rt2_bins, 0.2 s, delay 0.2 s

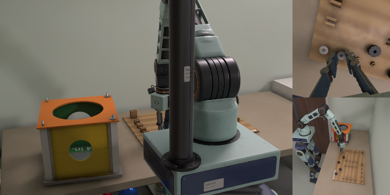R 519 -65 37, 1 1 -100, 53 -85 0, 23. Base. Camera -786 460 696, 89 -31 -33, -34 -94 -2

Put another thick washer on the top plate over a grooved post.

0 113 145 161 128 129 124 255 128 128 128
